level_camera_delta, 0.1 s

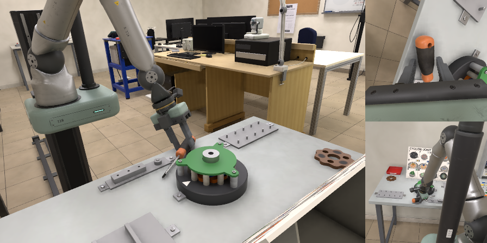R -17 365 657, 37 91 -16, 83 -41 -38, 41. Base. Camera 389, -2 40 92, 100 6 0

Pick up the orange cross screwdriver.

R501503500497501504506 B500500500
